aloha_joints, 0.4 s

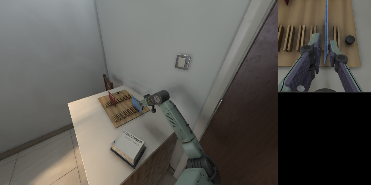R joints 46 62 -58 109 69 -77 0, 823 120 108, 51 56 -65, 74 -67 0, 14. Torso joints 617. Base. Camera 245 18 552, 85 17 -50, 20 -98 0
[0.805, 1.088, -1.014, 1.902, 1.205, -1.349, 0.005, 0.12, 0.617, 0.000, 0.000, 0.000]

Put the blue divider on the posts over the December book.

[0.805, 1.085, -1.018, 1.902, 1.200, -1.346, 0.005, 0.00, 0.617, 0.000, 0.000, 0.000]
